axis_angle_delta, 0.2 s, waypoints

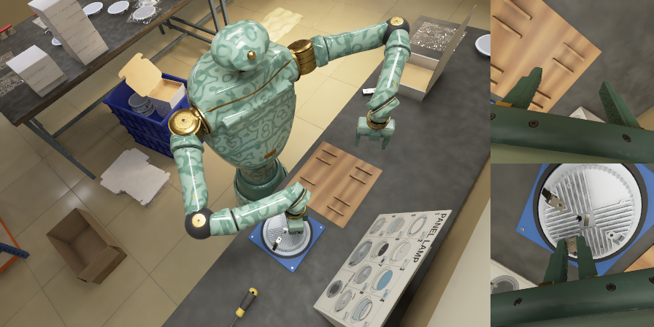R 440 -127 96, 4 -14 -99, -86 49 -11, 14. L 394 280 185, 1 1 -100, 77 64 1, 80. Base. Camera 734 -331 1087, -53 19 -83, 56 81 -17

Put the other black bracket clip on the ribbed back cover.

right position: -2.1 2.0 -0.1; rotation: 0.15 0.15 0.98 23.0; gripper: 1.0
left position: 0.0 0.0 0.1
base: 0.0 0.0 0.0
